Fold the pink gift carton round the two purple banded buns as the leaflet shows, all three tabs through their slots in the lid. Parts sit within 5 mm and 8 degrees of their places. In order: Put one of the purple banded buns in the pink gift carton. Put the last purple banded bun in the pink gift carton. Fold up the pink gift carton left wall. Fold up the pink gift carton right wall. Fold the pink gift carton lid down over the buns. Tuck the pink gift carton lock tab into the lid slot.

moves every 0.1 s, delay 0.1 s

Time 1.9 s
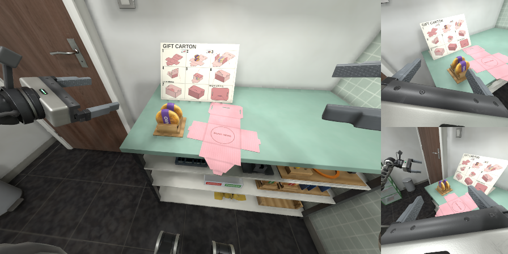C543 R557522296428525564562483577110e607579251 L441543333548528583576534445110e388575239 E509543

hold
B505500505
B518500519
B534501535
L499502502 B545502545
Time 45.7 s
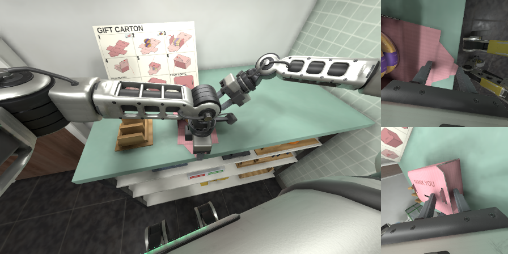C550 R523583345432573499573568503044e613530297 L510598307500600507503507400060e440532290 E481550

R500506499 L500482505
L500477509
L499474512
L499474515
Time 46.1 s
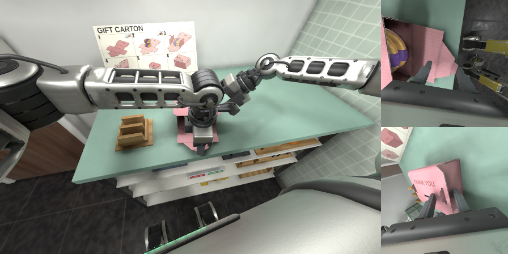C550 R523584345432573499573568503044e613530297 L510589309500600506503506400060e440528290 E481550

L499477516
L500487510
L500499503
L501515495
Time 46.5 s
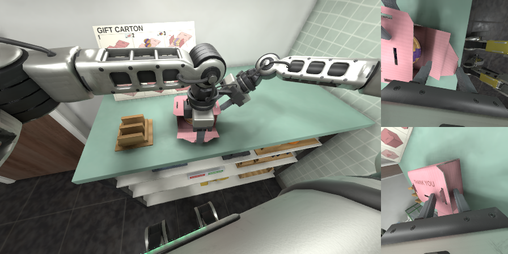C550 R523584345432573499573568502044e613530297 L509582313500600507503507400060e440523290 E481550

L501527490
L500530492
L500527495
L500517500
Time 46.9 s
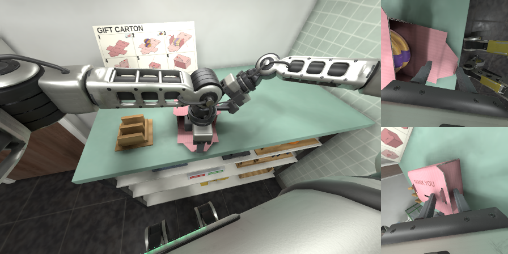C550 R523584345432573499573568502044e613529297 L510592310500600507503507400060e440528290 E481550

L500508504
L500504506
L500503506
L500505506
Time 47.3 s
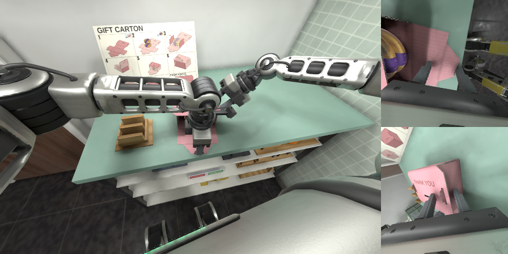C550 R523584345432573499573568502044e613530297 L510596311500600507503507400060e440531290 E481550

L500506505
L500505503
L500502501
L500498497502500500500
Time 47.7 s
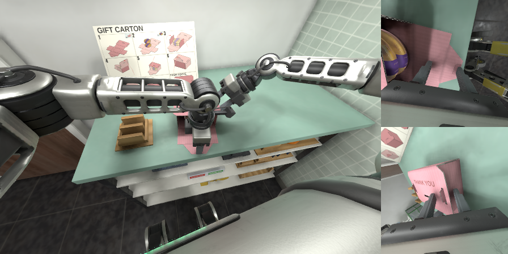C550 R523584345432573499573568502044e613530297 L510597312500600506503506400060e441532290 E481550

L500494493503500500500
L500495491505500500500
L500498492508500501500
L500501497508500501500
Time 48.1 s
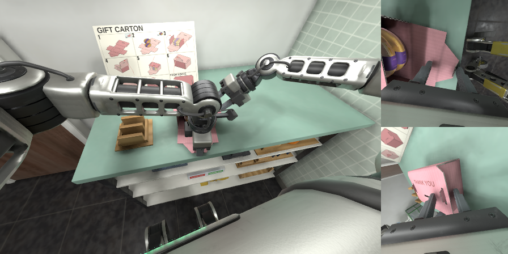C550 R523583345432573499573568502044e613530297 L510595309500599513503513401060e440530290 E481550

L500503501506500500500
L500502502503500499500
L500501501501500500500
hold
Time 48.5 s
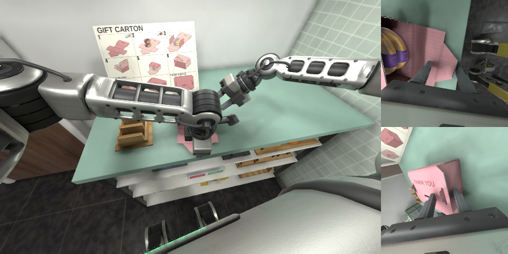C550 R523584345432573499573568502044e613529297 L510596309500598520503520402060e439529290 E481550

hold
L500499503502500500500
L499496506504500500500
L499487505506500500500
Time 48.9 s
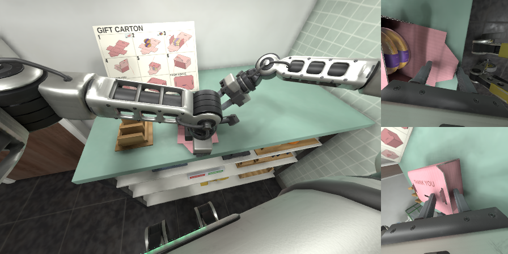C550 R523584345432573499573568502044e613529297 L510596310499597523503523403060e440528290 E481550

L500478505508500500500
L499471509
L499468514
L499468521
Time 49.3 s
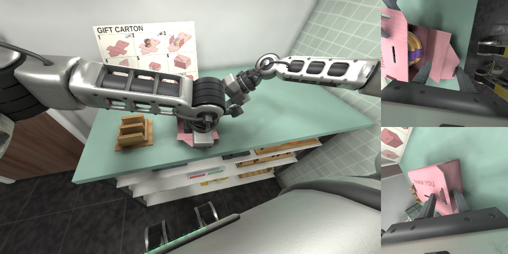C550 R523584345432573499573568502044e613530297 L509585313499595530503530405060e439523289 E481550

L499470528498500500500
L499478534493501496500
L500486537489502492500
L499492539489502489500
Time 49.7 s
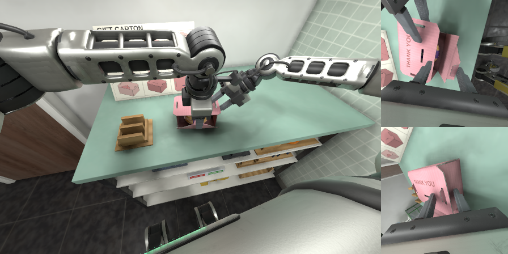C550 R523584345432573499573568502044e613530297 L509574325503597523503523403060e439518289 E481550

L499495538490502487500
L499501532490502487500
L499506526492501489500
L500509519496500493500
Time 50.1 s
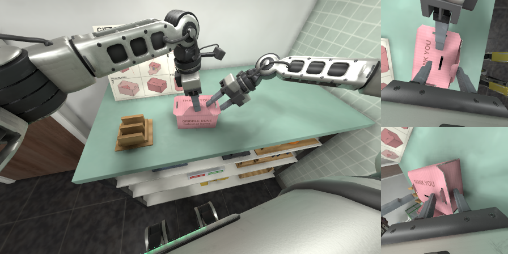C550 R523584345432573499573568502044e613530297 L509572340522597506503505400060e441524290 E481550

L500510513
L500508507
L500504503
hold
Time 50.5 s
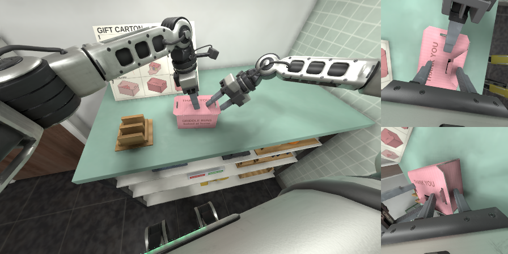C550 R523584345432573499573568502044e613530297 L508575344526597504503503400060e445527290 E481550

hold
L500503500
L500505499
L499505499
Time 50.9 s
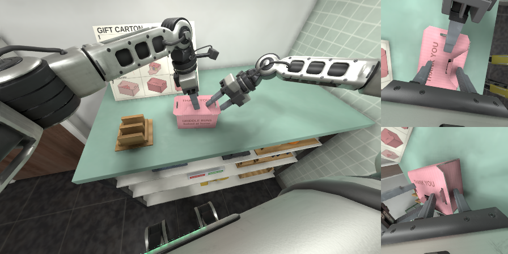C550 R523584345432573499573568502044e613530297 L508575344526597504503503400060e444527290 E481550

hold
hold
hold
L500504501
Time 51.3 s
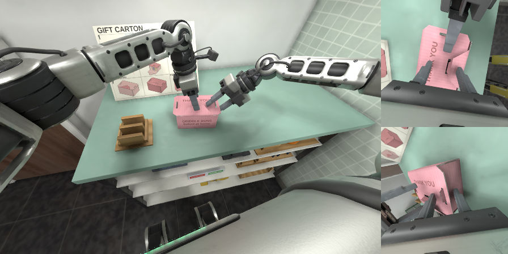C550 R523584345432573499573568502044e613530297 L508576344526596504503503400060e444528290 E481550

L500507501
L500507502
L500506503
L500506503
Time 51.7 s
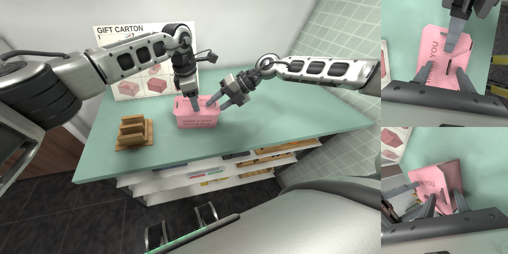C550 R523584345432573499573568502044e613530297 L508578345526596504503503400060e444529290 E481550

L500506502
L500506501
hold
hold
R501502499 L500499501
